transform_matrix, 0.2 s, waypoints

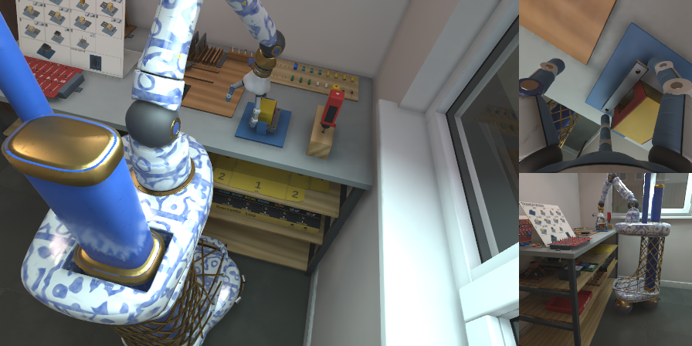R 444 -132 925, 1 21 -98, -1 -98 -21, 132, tips 0 -71 147, 64 37 148, -67 38 147. Base. Camera -395 -291 1628, 62 6 -78, 22 -97 10
matrix: 1.000 -0.014 0.008 0.444 -0.015 -0.978 0.210 -0.132 0.005 -0.210 -0.978 0.925; gripper: 0.132; thumb: 0.000 -0.071 0.147; index: 0.064 0.037 0.148; middle: -0.067 0.038 0.147
base: 0.000 0.000 0.000

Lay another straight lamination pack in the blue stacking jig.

gripper: 0.141; thumb: 0.000 -0.072 0.147; index: 0.072 0.042 0.146; middle: -0.071 0.041 0.146
